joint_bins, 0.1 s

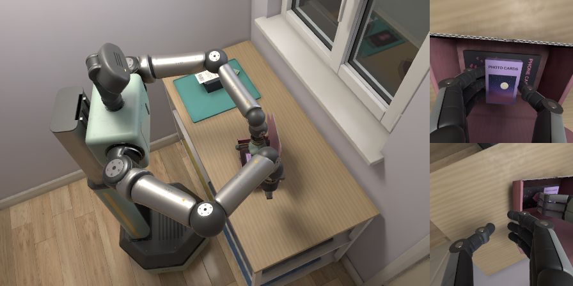R joints 107 42 -109 95 -72 18 54, 566 -207 949, 0 20 -98, 0 98 20, 22, tips 0 -21 145, 23 19 146, 0 19 146, -23 19 147. L joints 95 4 -113 75 -68 11 72, 563 -2 831, 0 -1 -100, 0 100 -1, 53, tips 0 37 145, 23 -34 147, 0 -34 147, -23 -34 147. Torso joints 705. Base. Camera 397 -811 2202, -1 56 -83, 99 -9 -7

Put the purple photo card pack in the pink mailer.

128 128 128 128 128 128 128 44 128 128 128 128 128 128 128 128 128 128 128 128 125 126 127 125 130 126 128 78 128 131 129 128 126 128 128 126 128 128 126 128 128 128 128 128
